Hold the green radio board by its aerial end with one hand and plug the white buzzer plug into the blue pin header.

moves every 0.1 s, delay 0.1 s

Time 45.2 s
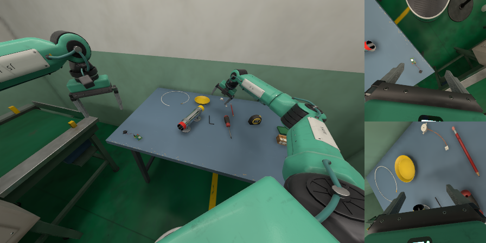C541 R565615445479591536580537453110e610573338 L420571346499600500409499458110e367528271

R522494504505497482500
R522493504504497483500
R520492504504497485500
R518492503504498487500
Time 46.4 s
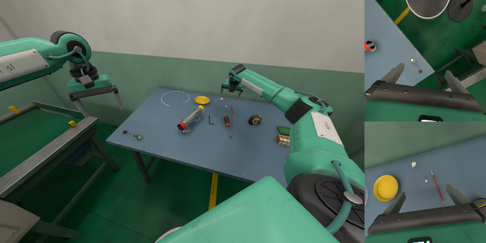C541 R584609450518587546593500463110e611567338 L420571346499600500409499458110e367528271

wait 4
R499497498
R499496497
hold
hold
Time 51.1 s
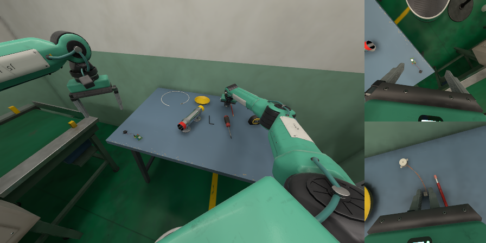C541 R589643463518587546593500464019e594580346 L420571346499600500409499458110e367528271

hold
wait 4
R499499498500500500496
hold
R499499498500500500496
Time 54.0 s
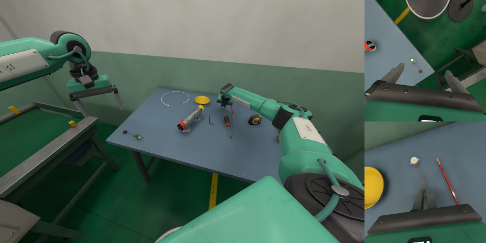C541 R577638450520587546592500460010e604578341 L420571346499600500409499458110e367528271

R475496456499504500500
R478497452499505500500
R481499450499505500500
R485499449499505500500
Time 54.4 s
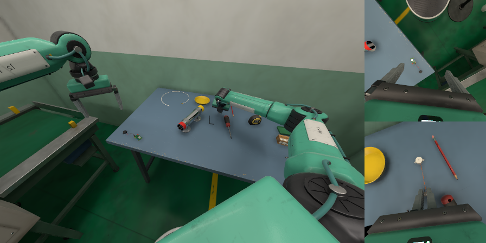C541 R567637431523586545589500454010e613576335 L420571346499600500409499458110e367528271

R487499449499505500500
R488500448499505500500
R489500448499506500500
R490500447499508500500
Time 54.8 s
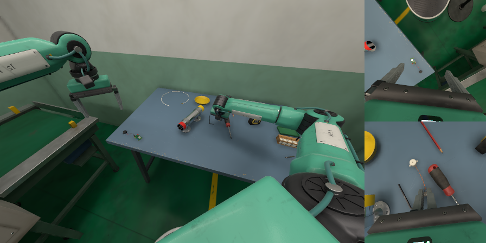C541 R561637409526587543585500448010e620575329 L420571346499600500409499458110e367528271

R488499448499509500500
R485500449499510500500
R482501451499511500500
R479501453499513500500
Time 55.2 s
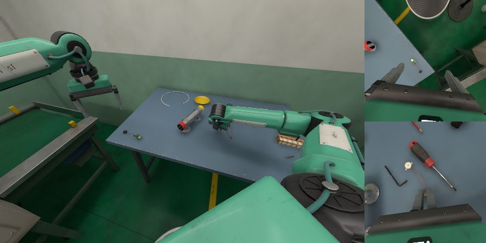C541 R555637387531587539577501436010e622575327 L420571346499600500409499458110e367528271

R477502454499515500500
R476503456499516499500
R476503459500515499500
R479504465500512499500e478513515
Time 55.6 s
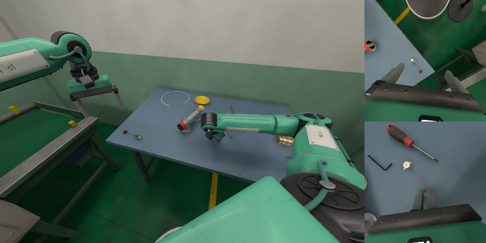C541 R544638365540587530559501419010e614582333 L420571346499600500409499458110e367528271

R484505472500509500500e481508512
R489504481500506500500e486502510
R493503489500503500500e490500507
R496501495499502500500e494500504
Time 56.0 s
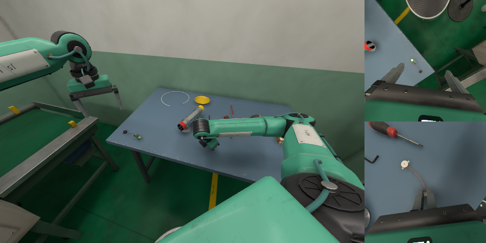C541 R539640357543587526551501414010e608584337 L420571346499600500409499458110e367528271

R499500497
R500499499500500500500
R500499499
hold
hold
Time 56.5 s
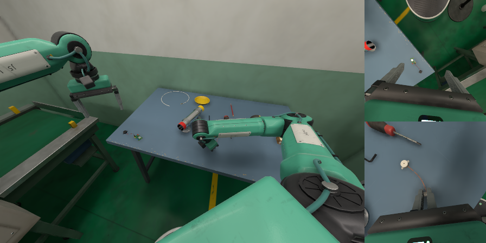C541 R539641357543587525551500414010e608584337 L420572346499600500409499458110e367529271

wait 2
R500499499
R500500500
hold
R500499499
hold
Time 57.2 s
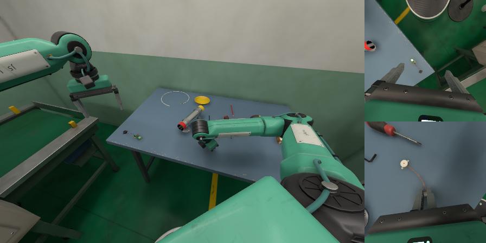C541 R539641357543587525551500414010e608584337 L420572346499600500409499458110e367529271

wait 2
R500500499
R500501500
R500501500
R500501499
hold
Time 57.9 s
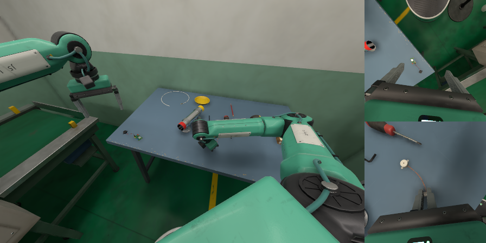C541 R539642357543587525551500414010e608584337 L420572346499600500409499458110e367529271

R500500499
hold
hold
R500500499
hold
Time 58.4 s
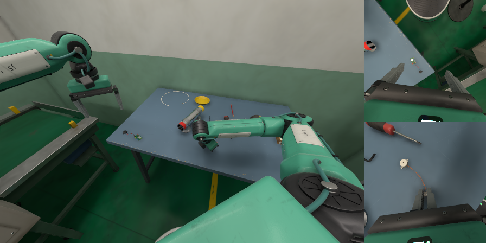C541 R539642357543587525551500414010e608584337 L420572346499600500409499458110e367529271

hold
hold
R500500499
hold
hold
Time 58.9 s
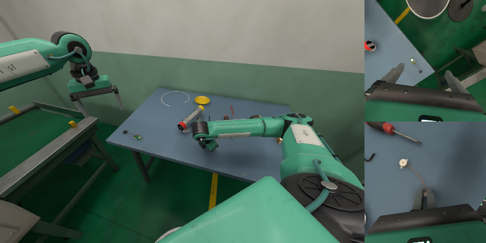C541 R539643357543587525551500414010e608584337 L420572346499600500409499458110e367529271

R499500499
hold
R500500499
hold
R500499499
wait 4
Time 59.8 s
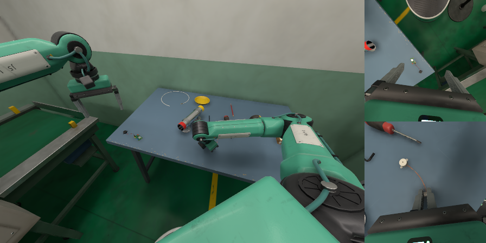C541 R539643357543587525551500414010e608584337 L420572346499600500409499458110e367529271

hold
R500499499500500500510
hold
hold
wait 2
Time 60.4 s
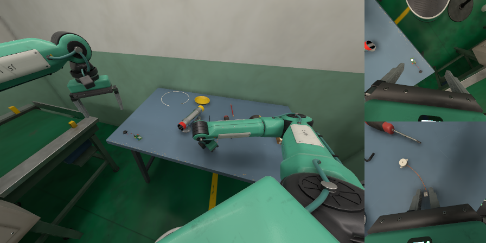C541 R539643357543587525551500414020e608584337 L420572346499600500409499458110e367529271

hold
R500494498499500503500 L501503500501493501500
R499489498497500506500 L502507502503485503494
R499488499494500510500 L504511504505477504500
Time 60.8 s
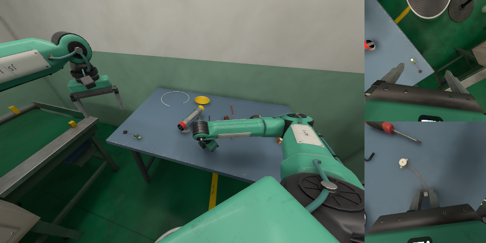C541 R539642357540588524550500414020e610583335 L421573347498600501413499451110e367528272

R499490499492500514500 L505514505506470504494
R500492499491500515500 L505516506507468504500
R499494498491500515503 L505515506508468504496
R499495499491500516500 L504515506509468503500
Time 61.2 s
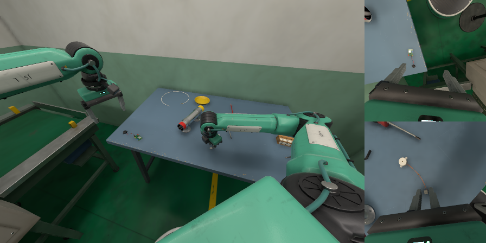C541 R539638357521597512551500414020e619578329 L423579350489599508442500418096e370528274

R499496499491500516500 L504516506510468502496e509496507
R499496499491500516500 L505516506510468502500e510497508
R499497499491500516500 L505515506511468502496
R499498499491500516500 L505515506512469501500
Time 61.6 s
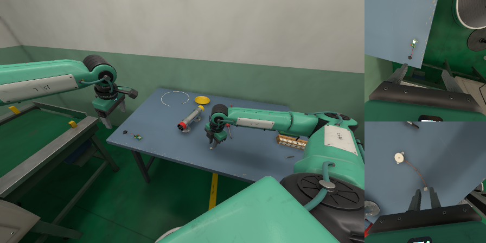C541 R538637357497600498551500414023e627573322 L425586353480597515488513402088e374526277

R499498499491500516503 L505515506513469500496
R499498499491500515500 L504515506514469499500
R499498499491500515500 L504515506515469499496
R499499499491500516500 L504515506515470498500
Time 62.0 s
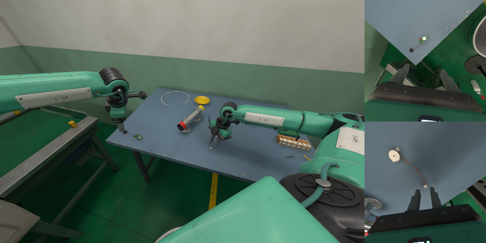C541 R538637357477596486551500414026e631571317 L427593356472593522528530409084e376527280

R499499499491500516500 L505515506515470497496
R499499498491500515500 L505515506516470497500
R499500498491500515500 L505515506517471497496
R500500499491500516500 L505515505518472496500
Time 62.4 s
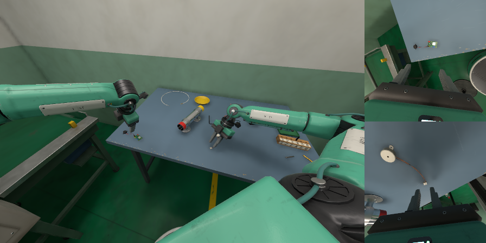C541 R538637357455585473551500414026e634569314 L429600359463588529566546441076e381530284

R500500499491501516500 L505515505519472496496e512509511
R499500499491501515500 L505515506519472495500
R499501499491500515500 L505514506520473495496
R499501499492500515500 L504515506520474494500
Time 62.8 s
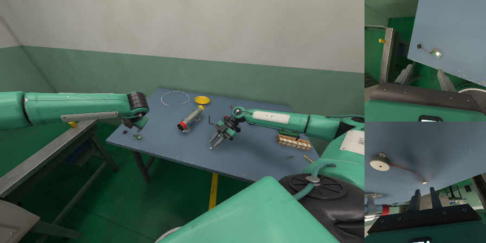C541 R538637357436567462551500414026e634570312 L431607363455582535585552488068e385534289

R499500498493500513500 L504516506521475493496
R499499498494500509500 L504515506522475493500
R499499498496500506500 L504516506522476493497
R500500499498500504500 L503519506522477493500
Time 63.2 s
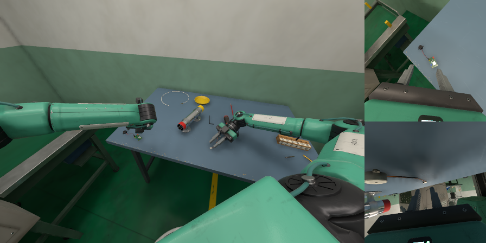C541 R538638356425549456551500414026e633574313 L433614366448574542585539537060e390542293

L502523506522478493500
L498528506520482494500
L495531505518486496500
L494526504513491498500
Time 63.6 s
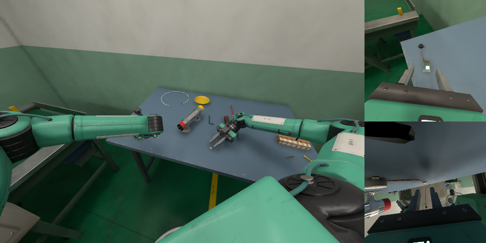C541 R538638356423545455551500414026e632574313 L434624369441566547570513571057e393555297

L496519502508494499500
L497509500504497499500
L499502499
hold
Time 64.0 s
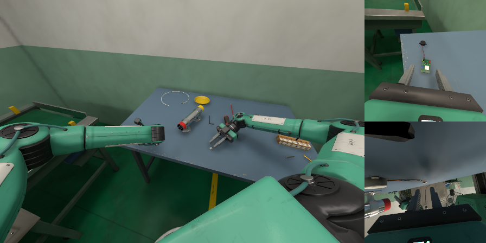C541 R538638356423545455551500414026e633574313 L432634371437560549562500578057e395563298

hold
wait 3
L499498498
hold
hold
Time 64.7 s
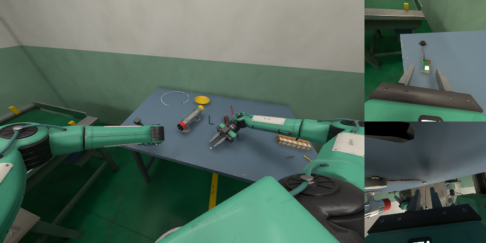C541 R538638356423545455551500414026e633574313 L432633371438560549562500578057e395562298

hold
R499500498500499500500 L498502500501500500495
R498502497500498499496 L496506502501500500486e504502502
R498505497 L494510505
R499506497 L494511506500501500495
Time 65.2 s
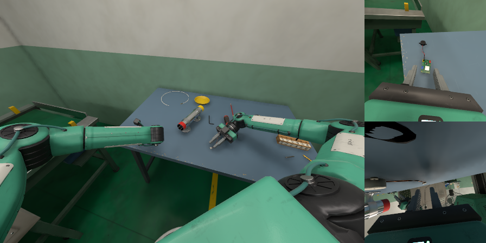C541 R537639356424546454552500415022e632575314 L431635371437560550562500578043e395562298

R500505498 L496510503
R500503498501500500497 L498508501
R500501499 L500506500
R499500499 L500503499
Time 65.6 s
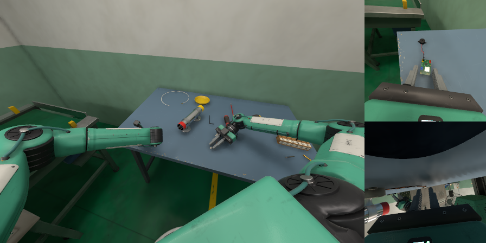C541 R537641355424546454552500415019e632576314 L430640374438560550563500578038e396565298

R499500499
hold
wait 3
L500500499
R500499498 L500501499
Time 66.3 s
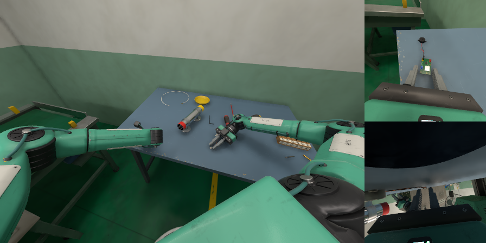C541 R537641356424546454552500415019e632576314 L430640374438560550563500578038e396566298

R500500498 L500501499
L500500499
R499500499 L500500499
hold
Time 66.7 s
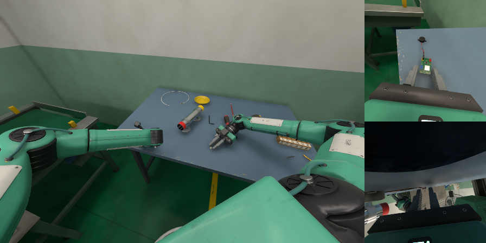C541 R537642355424546454552500415019e632576314 L430641374438560550563500578038e396566298

R499500498
hold
Re497499504
R499499499
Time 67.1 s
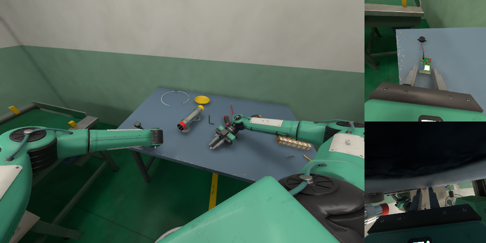C541 R537642355424546454552500415019e632576314 L430641374438560550563500578038e396566298

R499500499
hold
R500499499
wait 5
R500499499500500500497 L500499499500500500497
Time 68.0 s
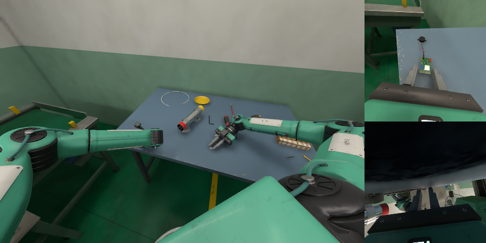C541 R537643355424546454552500415019e632576315 L430642374438560550563500578038e396567298

hold
R499499499500500500497 L499499499500500500497
hold
R499499499500500500497 L499499499500500500497
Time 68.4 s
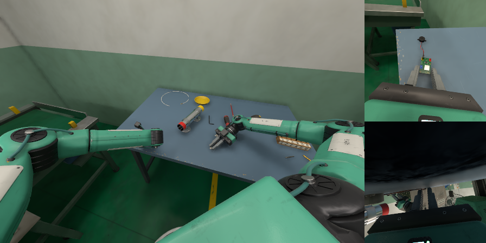C541 R537643355424546454552500415013e631576315 L430642374438560550563500578032e396567298

hold
R500499499501500500497 L500499498500500500497
hold
L500499499
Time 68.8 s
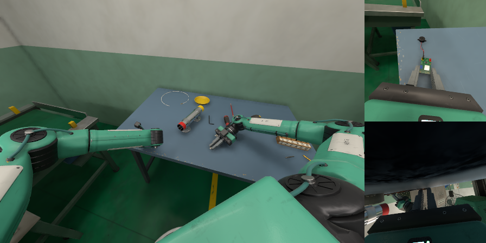C541 R537643355424546454552500415010e631576315 L430642374438560550563500578030e396567298

L500499499501500500496
L500499499501500500509
L499499499500500500500
hold
hold
